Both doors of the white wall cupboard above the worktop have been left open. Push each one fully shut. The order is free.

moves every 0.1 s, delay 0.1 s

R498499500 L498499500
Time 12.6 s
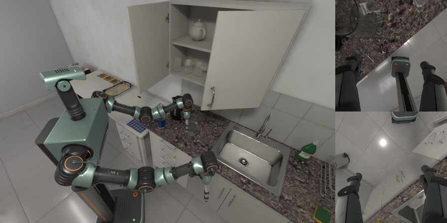C541 R549709342500600500490500599126t500425646i512574647m488574647e474677334 L536709461500600500511500401126t500575645i512426647m488426647e461677453

L501501493500501498500
L506503482501501495500
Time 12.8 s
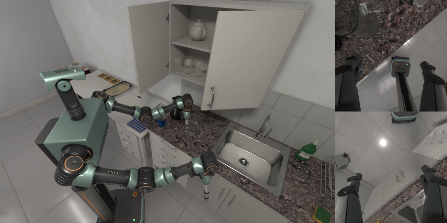C541 R549709342500600500490500599126t500425646i512574647m488574647e474677334 L537709461500600500511500401126t500575645i512426647m488426647e461677453

L509503472502502493500
L510500466502503493500
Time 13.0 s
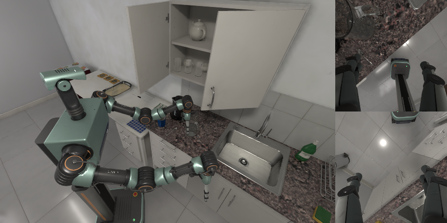C541 R549709343500600500490500599126t500425646i512574647m488574647e474677334 L539710456504600501510500400126t500575645i512426647m488426647e461678450

L509494463501504494500
L509487461501504494500
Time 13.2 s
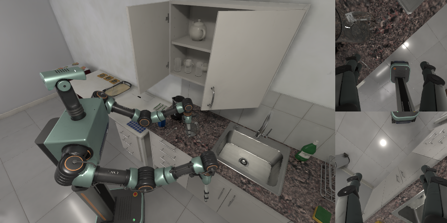C541 R549709342500600500489500599126t500425646i512574647m488574647e474677334 L541710449509600502507501400126t500575645i512426647m488426647e461679445

L510478462501504495500
L510469464501504495500
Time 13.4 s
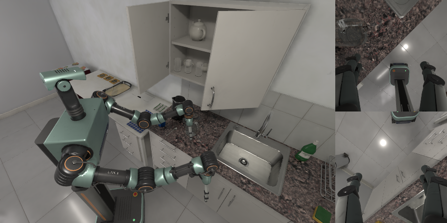C541 R549709342500600500489500599126t500425646i512574647m488574647e474677334 L543707440513599502504502400126t500575645i512426647m488426647e461679440

L510461467500504495500
L509457470500504495500
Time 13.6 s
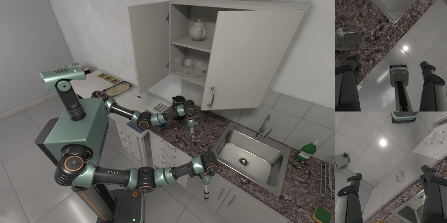C541 R549709342500600500489500599126t500425646i512574647m488574647e474677334 L546700433516599503501502400126t500575645i512426647m488426647e462675435

L509451472500504495500
L507450475500504495500
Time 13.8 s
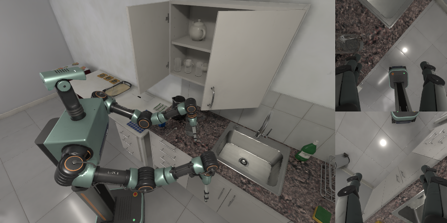C541 R549709342500600500489500599126t500425646i512574647m488574647e474677334 L549691426520598502498503400126t500575645i512426647m488426647e464669432

L506448478500504495500
L505447481500504495500
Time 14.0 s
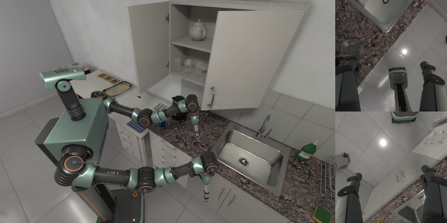C541 R549709342500600500489500599126t500425646i512574647m488574647e474677334 L551680421524597502496503400126t500575645i512426647m488426647e466663429

L503446485500504495500
L502445489501504494500
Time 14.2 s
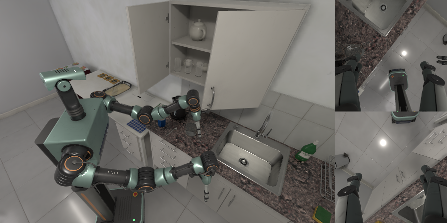C541 R549709342500600500489500599126t500425646i512574647m488574647e474677334 L552669417527596501493503400126t500575645i512426647m488426647e468655427

L501445493502504494500
L499443495502503494500
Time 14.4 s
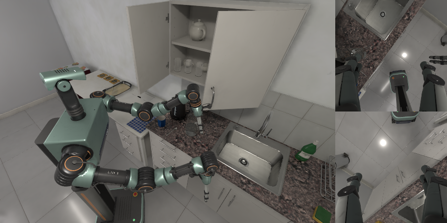C541 R549709342500600500489500599126t500425646i512574647m488574647e474677334 L553658415531595501490505401126t500575645i512426647m488426647e469648427

L497443498503503493500
L496444500504503492500
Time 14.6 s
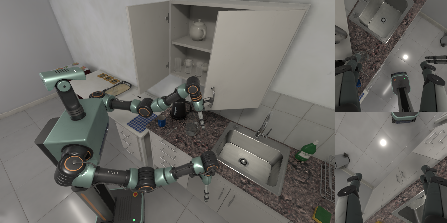C541 R549709342500600500489500599126t500425646i512574647m488574647e474677334 L553646414535594502488507401126t500575645i512426647m488426647e469639426

L496445501505504492500
L496448502506504492500
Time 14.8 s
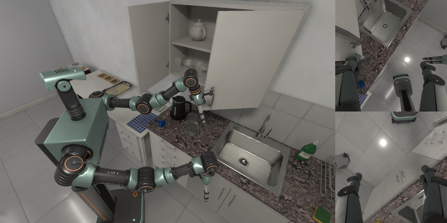C541 R549709342500600500489500599126t500425646i512574647m488574647e474677334 L553634414540591504486511402126t500575645i512426647m488426647e469632426

L497452505507504492500
L500459507508504492500
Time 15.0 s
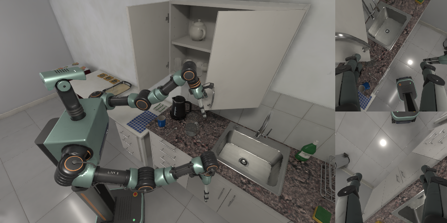C541 R549709342500600500489500599126t500425646i512574647m488574647e474677334 L553623414546589507484516403126t500575645i512426647m488426647e467625426

L506467510508505491500
L511477513508506492500
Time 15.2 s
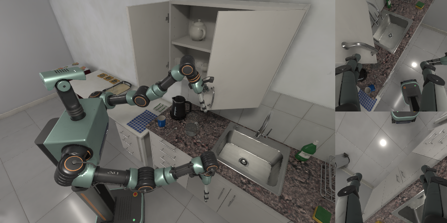C541 R549709342500600500489500599126t500425646i512574647m488574647e474677334 L554615416551585511482523404126t500575645i512426647m488426647e466619426

L515486517508506493500
L516492520508506494500
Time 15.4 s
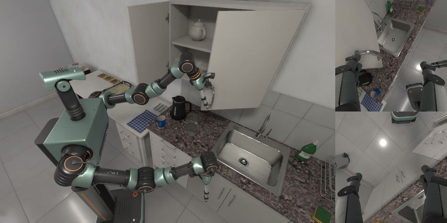C541 R549709342500600500489500599126t500425646i512574647m488574647e474677334 L557611419556582513479530407126t500575645i512426647m488426647e465615427

L514495524508506495500
L510497527508505497500
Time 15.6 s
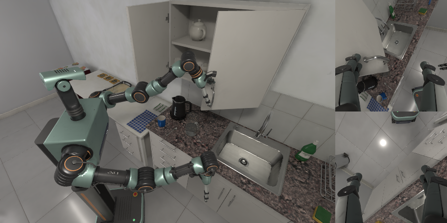C541 R549709342500600500489500599126t500425646i512574647m488574647e474677334 L561609423560579516476536410126t500575645i512426647m488427647e465613428

L506498532508504499500
L504499536508504501500m500498499
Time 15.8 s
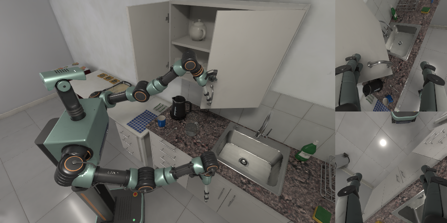C541 R549709342500600500489500599126t500425646i512574647m488574647e474677334 L563609429562577518474542413126t500575645i512426647m488427647e465613431

L504499543508504501500
L503499549509503500500
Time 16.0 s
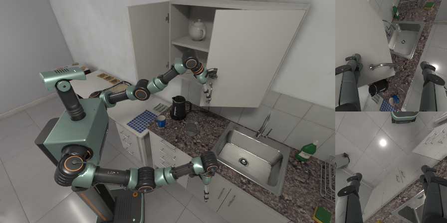C541 R549709342500600500489500599126t500425646i512574647m488574647e474677334 L565609436561576521471546416126t500575645i512426647m488428647e465612434

L504500552508503499500m500497499
L505500551507503499500
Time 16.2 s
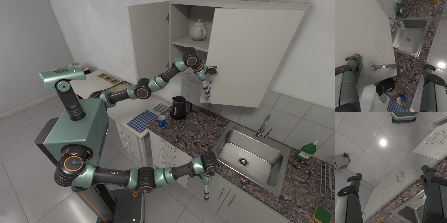C541 R549709342500600500489500599126t500425646i512574647m488574647e474677334 L566608447562575524469552420126t500575645i512426647m488427647e466613438

L507500551508503498500m500499500
L507500551508504497500
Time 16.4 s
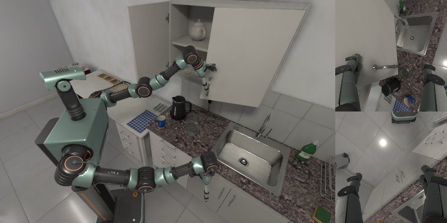C541 R549709342500600500489500599126t500425646i512574647m488574647e474677334 L568609458563573526467556424126t500575645i512426647m488426647e467613443

L508500548508504496500
L509500545508504495500
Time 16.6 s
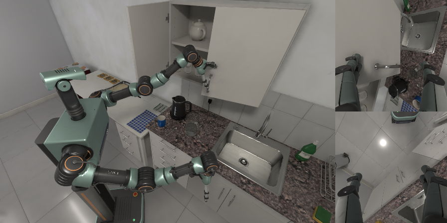C541 R549709342500600500489500599126t500425646i512574647m488574647e474677334 L571609469565570529466561428126t500575645i512426647m488426647e467614448

L509501541507504494500
L509502537507504493500
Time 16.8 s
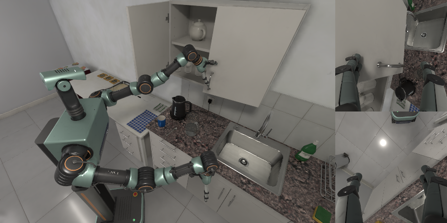C541 R549709342500600500489500599126t500425646i512574647m488574647e474677334 L573609478569566531467566433126t500575645i512426647m488426647e467614452

L508501531507503493500
L507501526506503494500
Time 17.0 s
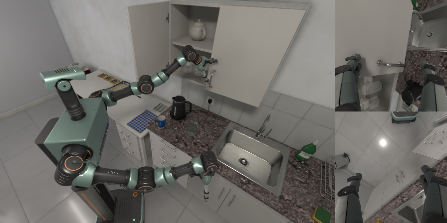C541 R549709342500600500489500599126t500425646i512574647m488574647e474677334 L576609486573561532468571437126t500575645i512426647m488426647e467617456

L504499520505502495500
L501499515505502496500
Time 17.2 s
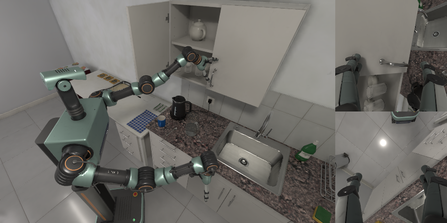C541 R549709343500600500489500599126t500425646i512574647m488574647e474677334 L578609491576557532470575441126t500575645i512426647m488426647e467619459

L499499509503501497500
L499501507
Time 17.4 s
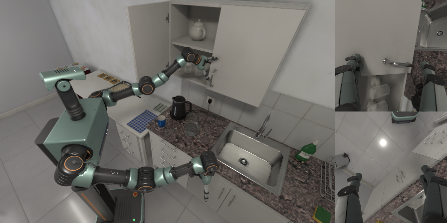C541 R549709342500600500490500599126t500425646i512574647m488574647e474677334 L578608493578553533471578444126t500575645i512426647m488430648e467621460

Lm500494498
R500499502 Lm500492497
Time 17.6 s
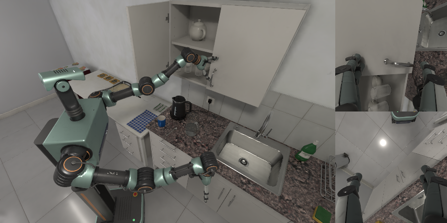C541 R549709342500600500490500599126t500425646i512574647m488574647e474677334 L578608493578552534472578444126t500575645i512426647m488431649e468622461

L498502505m500491496
L493496503500499501500m500490496
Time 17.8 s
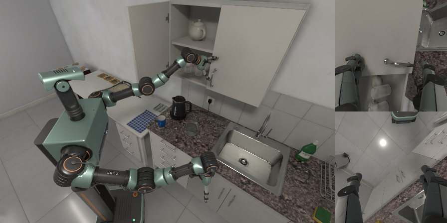C541 R549709342500600500489500599126t500425646i512574647m488574647e474677334 L578608493578552534472578444126t500575646i512426647m488432649e468622461

L485487501501498501500m500489496
L478479497502498501500m500490496
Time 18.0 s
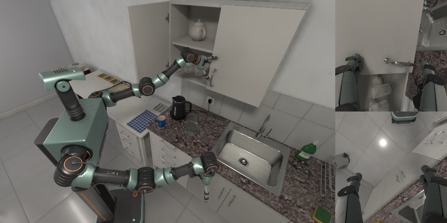C541 R549709342500600500489500599126t500425646i512574647m488574647e474677334 L577607494578552535472579445126t500575646i512426647m488427647e468623461

L473475493503497501500m500499499
L468471491505496501500m500504501
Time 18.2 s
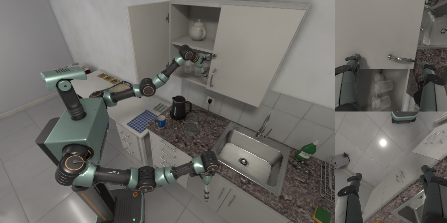C541 R550709343500600500489500599126t500425646i512574647m488574647e474677334 L573603494577552537473579446126t500575646i512426647m488421645e468624460

R497499498 L465470489505495501500m500505502
L463469489506494501500
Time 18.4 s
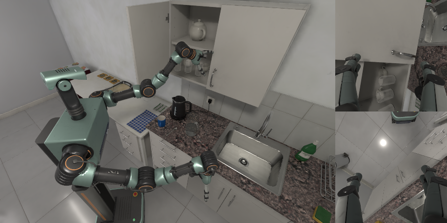C541 R549709342500600500489500599126t500425646i512574647m488574647e474677334 L566597492575551542474581448126t500575645i512426647m488424645e469625459

L460469490506494501500
L458470491507494500500
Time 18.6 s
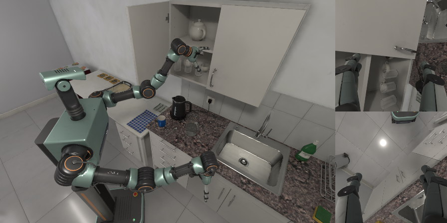C541 R549709342500600500490500599126t500425646i512574647m488574647e474677334 L559590490573549547476583451126t500575645i512426647m488425646e469626456

L454469491507494499500
L453471490507495499500
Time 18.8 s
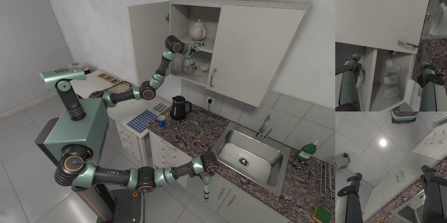C541 R549709342500600500489500599126t500425646i512574647m488574647e474677334 L550584488571546552478586454126t500575645i512426647m488426646e469626454

L450471489508494499500
L450473489508494499500
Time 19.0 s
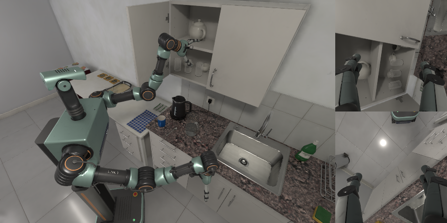C541 R549709343500600500489500599126t500425646i512574647m488574647e474677334 L540578486570543557480588458126t500575645i512426647m488426646e470626451

L449473489508494498500
L450475490508495498500
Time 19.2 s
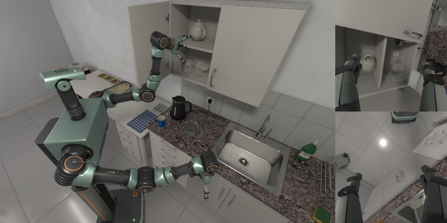C541 R549709343500600500489500599126t500425646i512574647m488574647e474677334 L529572484568539562483591462126t500575645i512426647m488426646e470626448

L450477491508495498500
L449478492508495497500
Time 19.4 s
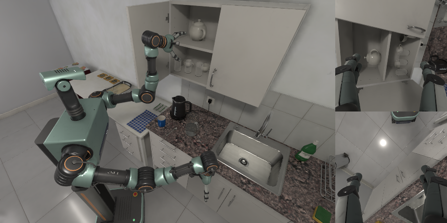C541 R549709342500600500489500599126t500425646i512574647m488574647e474677334 L519567482567533567486593467126t500575645i512426647m488426646e470626444

L448478492508495497500
L446478492508495497500
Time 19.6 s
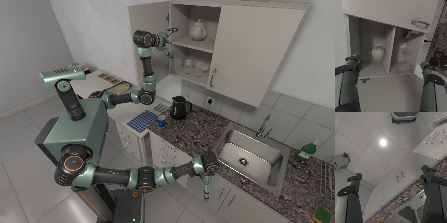C541 R549709343500600500489500599126t500425646i512574647m488574647e474677334 L509563480565528571489595472126t500575645i512426647m488426646e470625441

L445480492508496497500
L446483493507496497500
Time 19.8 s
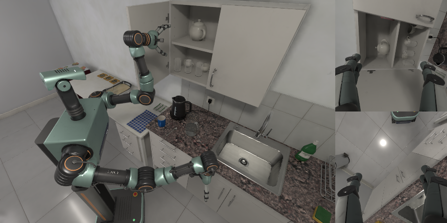C541 R549709342500600500489500599126t500425646i512574647m488574647e474677334 L498558479564522574492597477126t500575645i512426647m488426646e469624437

L444483494507496497500
L445485496506496497500
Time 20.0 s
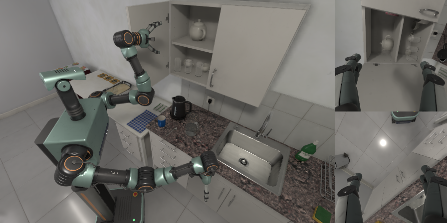C541 R549709342500600500489500599126t500425646i512574647m488574647e474677334 L486555477562517576495598482126t500575645i512426647m488426646e468622433

L444486498506497497500
L445488500505497498500
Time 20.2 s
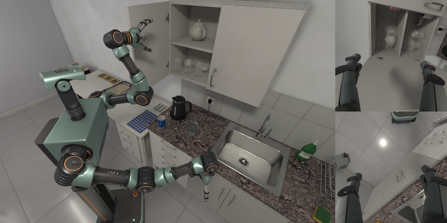C541 R549709342500600500489500599126t500425646i512574647m488574647e474677334 L475552476561512579498599487126t500575645i512426647m488426646e467619429

L444490502504496497500
L445493506504495497500
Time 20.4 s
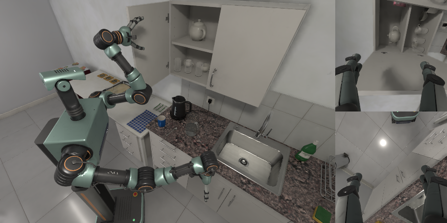C541 R549709342500600500489500599126t500425646i512574647m488574647e474677334 L463549476559508580499600490126t500575645i512426647m488426646e465615427

L447496509503494496500
L453499513502494496500
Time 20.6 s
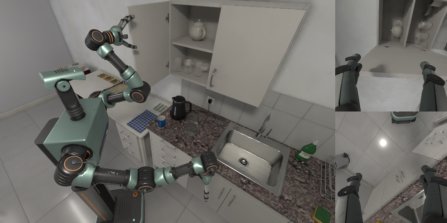C541 R549709342500600500489500599126t500425646i512574647m488574647e474677334 L452548478557504582502600493126t500575645i512426647m488426646e463611426

R499499500 L461502518502494497500
L473505522501494498500
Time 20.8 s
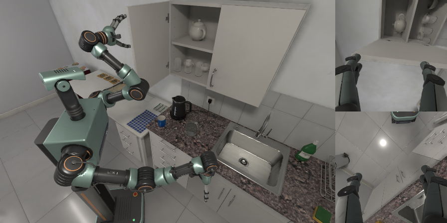C541 R549709342500600500489500599126t500425646i512574647m488574647e474677334 L442548480554501584506600495126t500575645i512426647m488426646e462607427

L484506525500494499500
L493505519500495499500
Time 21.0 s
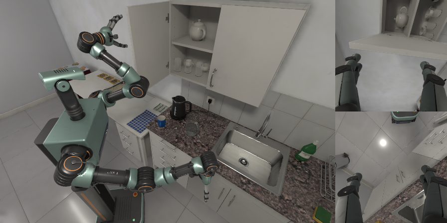C541 R549709342500600500489500599126t500425646i512574647m488574647e474677334 L437549485550500587507600496126t500575645i512426647m488426646e462606431

L497502509
hold
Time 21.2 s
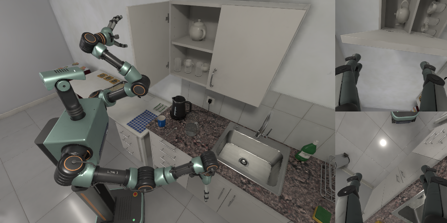C541 R549709343500600500489500599126t500425646i512574647m488574647e474677334 L437550489547500588508600496126t500575645i512426647m488426646e463606435

hold
hold
